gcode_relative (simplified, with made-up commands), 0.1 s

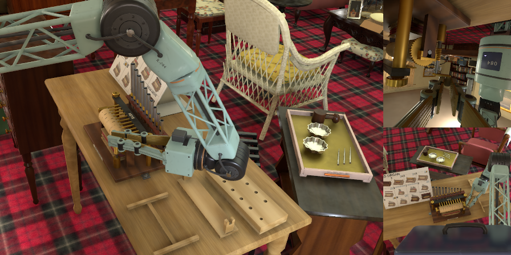R 630 -98 927, -70 71 -5, -71 -70 0, 14. Camera 295 -1013 1648, 44 69 -57, 86 -50 7

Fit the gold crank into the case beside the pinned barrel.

G91 G1 X0.0 Y0.0 Z0.0 A0.0 B0.0 C0.0 S24.9
